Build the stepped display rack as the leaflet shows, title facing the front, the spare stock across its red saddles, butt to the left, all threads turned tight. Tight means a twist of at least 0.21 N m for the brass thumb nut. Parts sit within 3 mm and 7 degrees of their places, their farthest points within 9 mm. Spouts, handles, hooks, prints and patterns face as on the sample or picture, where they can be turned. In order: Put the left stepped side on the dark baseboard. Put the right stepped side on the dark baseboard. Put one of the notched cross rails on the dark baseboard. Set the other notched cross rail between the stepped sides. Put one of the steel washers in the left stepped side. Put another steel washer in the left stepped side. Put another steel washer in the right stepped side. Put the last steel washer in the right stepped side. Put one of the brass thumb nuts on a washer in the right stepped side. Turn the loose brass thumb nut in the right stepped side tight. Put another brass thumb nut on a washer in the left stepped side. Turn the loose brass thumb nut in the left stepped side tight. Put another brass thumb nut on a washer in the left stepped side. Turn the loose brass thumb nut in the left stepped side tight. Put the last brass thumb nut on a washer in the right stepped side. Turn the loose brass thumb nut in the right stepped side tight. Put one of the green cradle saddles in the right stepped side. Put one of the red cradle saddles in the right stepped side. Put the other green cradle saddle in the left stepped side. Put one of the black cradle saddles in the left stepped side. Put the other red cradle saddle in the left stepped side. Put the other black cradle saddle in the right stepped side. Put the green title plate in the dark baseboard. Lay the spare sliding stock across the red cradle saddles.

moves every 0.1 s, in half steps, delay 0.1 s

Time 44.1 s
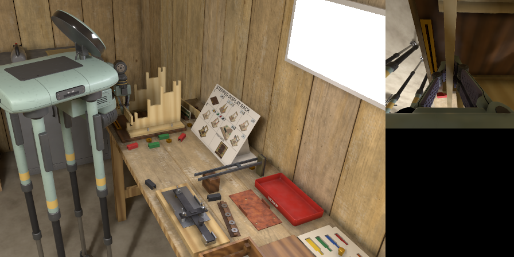C529 R418740727507599486590500543012e330687701

R500518500
R500518500
R500516498
R500510498
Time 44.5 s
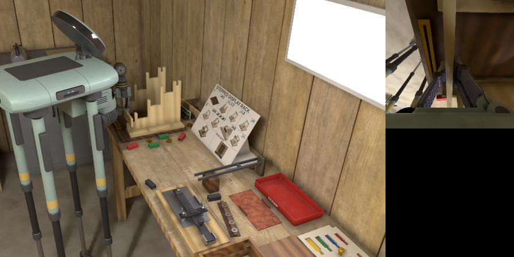C529 R418744727507599486590500543012e330689701

hold
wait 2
R500500500
hold
R498500500
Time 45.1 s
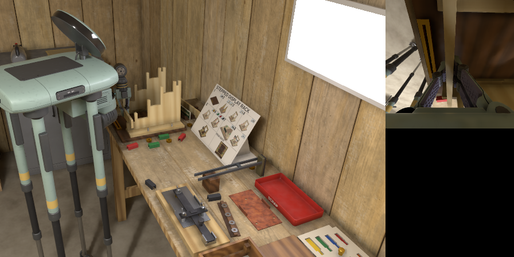C529 R418744727507599486590500543011e330689701

hold
R498502498
R497502497
hold
R495502497
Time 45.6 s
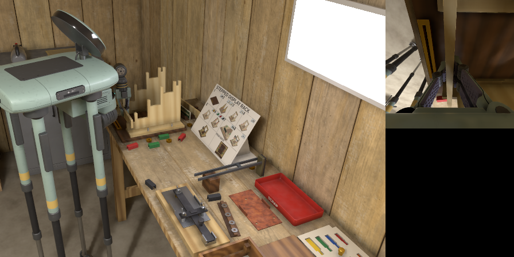C529 R417744727507599486590500543011e330689701

R497504497
hold
R500506500
R502508500
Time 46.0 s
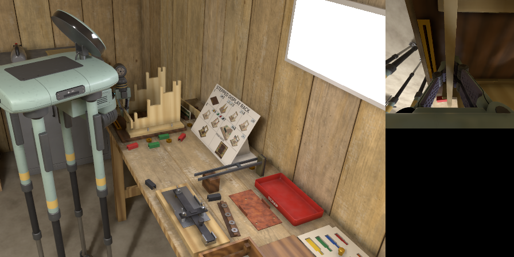C529 R417744727507599486590500543011e330689701

R502508500
hold
hold
hold
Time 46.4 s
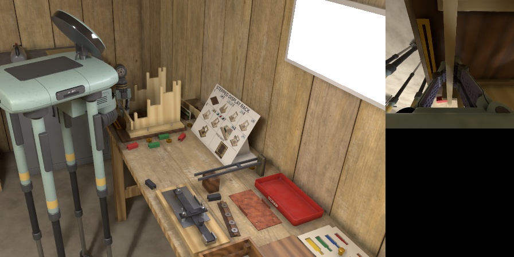C529 R417745727506599486590500543011e330689701

R500502502
R500500502
hold
R502500502
R503502503
hold
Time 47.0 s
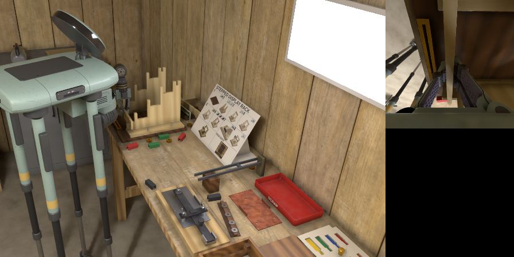C529 R417745727507599485590500543011e330689701

R503502503
R505502503
hold
R505502503
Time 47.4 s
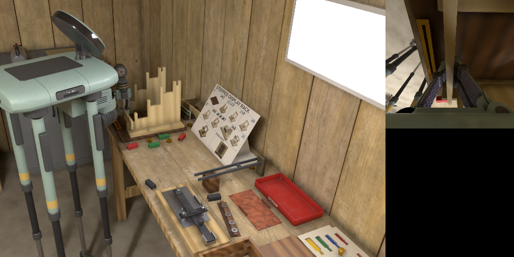C529 R418745727506599486590501544011e330689702

R505504503
hold
R504508501
R500510500
R500510500
hold
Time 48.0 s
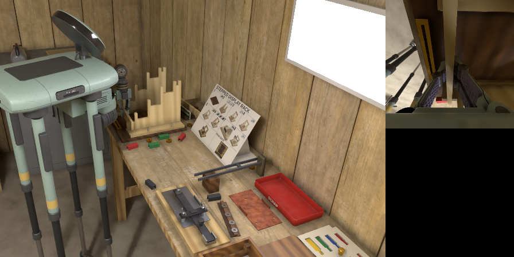C529 R418746727506599486590500543012e330689702

hold
R500504502
R500500502
R498500500
hold
R496500499
R496502499
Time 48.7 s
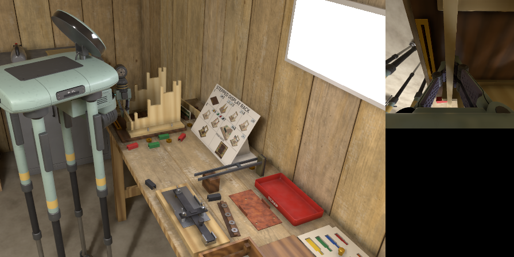C529 R418746727507599486590500543011e330689701

R494502499
hold
R493502496
hold
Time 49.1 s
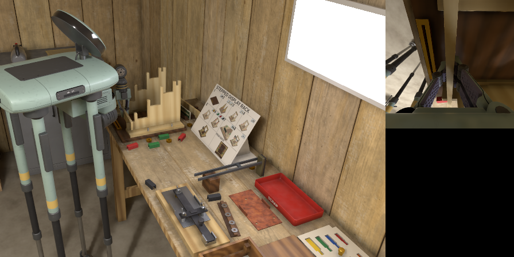C529 R417746727507599486590500543011e330690701

R493502496
R491504496
hold
R493506496
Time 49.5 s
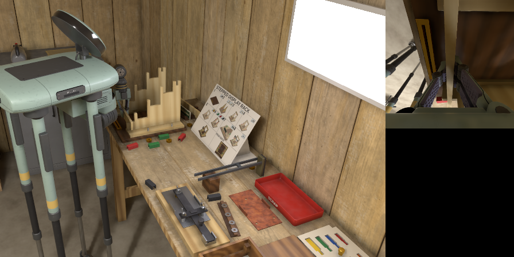C529 R417746727508599486590499543011e329690700

R496508499
R500512500
hold
hold
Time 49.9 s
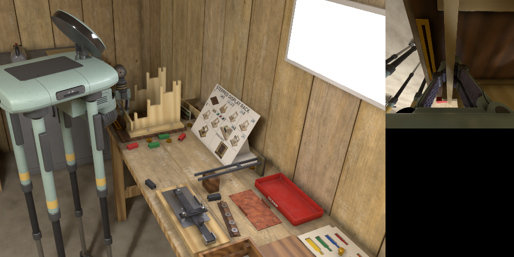C529 R417746727507599486590499543011e329690701

R500506500
R500502500
R500500500
R502500502
hold
R503500503
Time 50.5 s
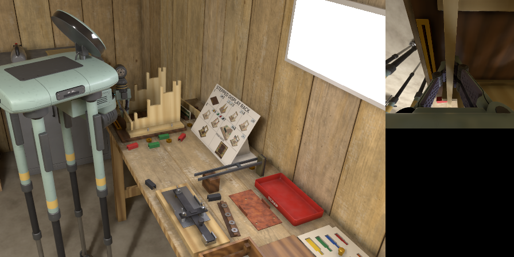C529 R417746727507599486590500543011e330689701

R505502503
hold
R505502503
R507502504
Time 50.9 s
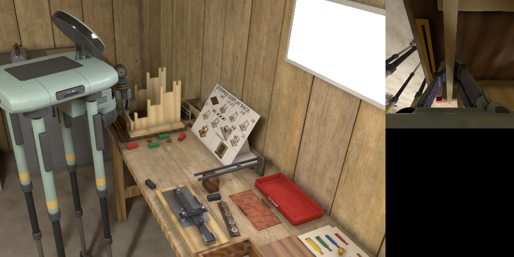C529 R418746727506599485590501543011e330689702

hold
R507502504
R509502504
hold
R509504506
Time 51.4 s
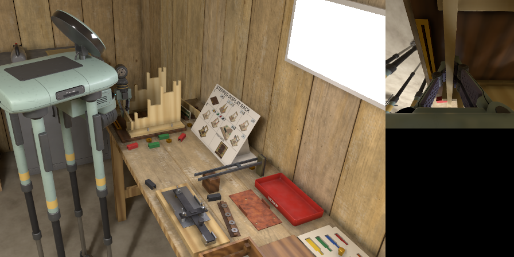C529 R418746727506599485590501543011e331689702

R509506506
R505508503
R502510500
R502512500
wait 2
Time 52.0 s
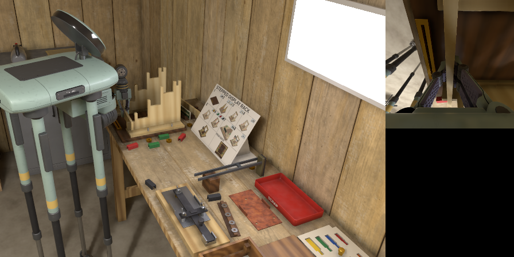C529 R418746727506599485590501543011e330689702

R502502500498500498500
R500494498497500497500
R500490498493500494500
R500488498493500494500
R500492500495500497500
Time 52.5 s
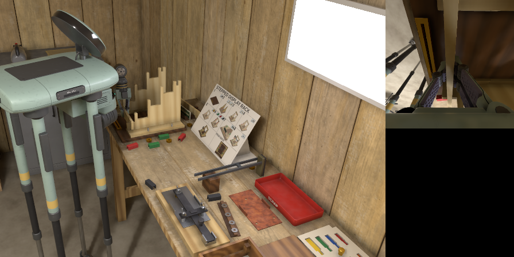C529 R418745727509598482590500543011e330690701

hold
R502498498496502499500
hold
hold
